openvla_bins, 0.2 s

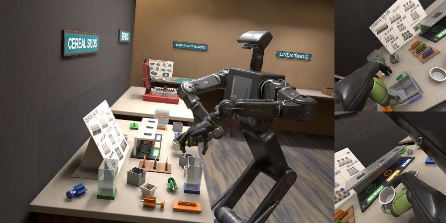R 63 176 1675, -81 49 -31, -47 -24 85, 47, tips 15 14 124, 24 77 126, 6 76 125, -10 40 58, -21 40 52. L 110 161 1255, -11 97 23, 99 12 -1, 68, tips 15 -5 124, 24 -88 125, 6 -88 125, -10 -40 66, -22 -39 59. Base. Camera 605, 10 -97 -22

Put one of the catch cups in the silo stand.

142 122 138 127 150 134 86 128 128 128 128 128 128 128 128 128 128 128 128 128 129 127 128 128 128 128 128 128 181 128 128 128 128 128 128 128 128 128 128 128 128 128 128 128 128 128 128
